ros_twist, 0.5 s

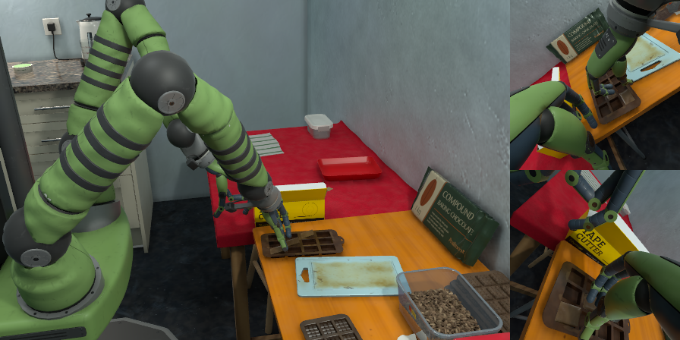R 577 -19 45, 30 -3 -95, 27 96 5, 36, tips 15 15 147, 23 67 144, 6 67 144. L 451 69 97, 0 0 -100, -100 6 0, 39, tips 16 -2 145, 15 -79 143, 6 -34 81. Camera 373 -1097 718, 12 91 -40, 99 -14 -4

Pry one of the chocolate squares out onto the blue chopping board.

right_twist: {linear: {x: -0.007, y: 0.001, z: -0.018}, angular: {x: 0.00, y: -0.01, z: -0.06}}
right_gripper: {position: 0.036}
right_thumb: {thumb_x: 0.000, thumb_y: 0.000, thumb_z: 0.000}
right_index: {index_x: 0.000, index_y: 0.000, index_z: 0.000}
right_middle: {middle_x: 0.000, middle_y: 0.000, middle_z: 0.000}
left_twist: {linear: {x: 0.000, y: 0.000, z: 0.000}, angular: {x: 0.00, y: 0.00, z: 0.00}}
left_gripper: {position: 0.040}
left_thumb: {thumb_x: 0.000, thumb_y: 0.000, thumb_z: 0.000}
left_index: {index_x: 0.000, index_y: 0.000, index_z: 0.000}
left_middle: {middle_x: 0.000, middle_y: 0.000, middle_z: 0.000}
